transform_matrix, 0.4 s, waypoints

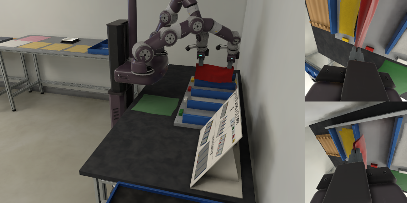R 541 177 1050, 0 42 -91, -1 -91 -42, 2. L 356 180 1051, 1 41 -91, 0 -91 -41, 2. Base. Camera 465 -1498 1567, -23 87 -44, 97 26 0
right matrix: 1.000 -0.011 -0.003 0.541 -0.009 -0.906 0.424 0.177 -0.007 -0.424 -0.906 1.050; gripper: 0.002
left matrix: 1.000 -0.004 0.009 0.356 -0.008 -0.910 0.414 0.180 0.007 -0.414 -0.910 1.051; gripper: 0.002
base: 0.000 0.000 0.000

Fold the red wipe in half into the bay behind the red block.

right matrix: 1.000 -0.011 0.000 0.541 -0.010 -0.905 0.425 0.177 -0.005 -0.425 -0.905 1.050; gripper: 0.001
left matrix: 1.000 -0.004 0.008 0.356 -0.007 -0.910 0.415 0.180 0.006 -0.415 -0.910 1.051; gripper: 0.001
